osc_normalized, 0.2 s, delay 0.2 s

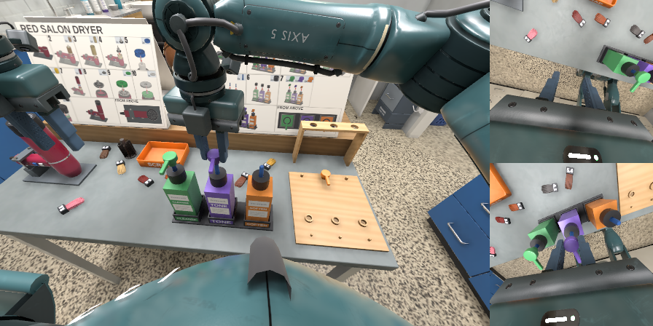R 364 89 221, 1 -1 -100, -13 -99 1, 26. L 331 351 257, 1 0 -100, 6 -100 0, 44. Base. Head 5 46. Camera 109 7 465, 69 6 -72, 9 -100 0

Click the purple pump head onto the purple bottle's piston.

[0.002, 0.000, -0.051, 0.000, 0.000, 0.000, 0.81, 0.000, 0.000, 0.000, 0.000, 0.000, 0.000, 0.20, 0.000, 0.000, 0.000, 0.000, 0.000]
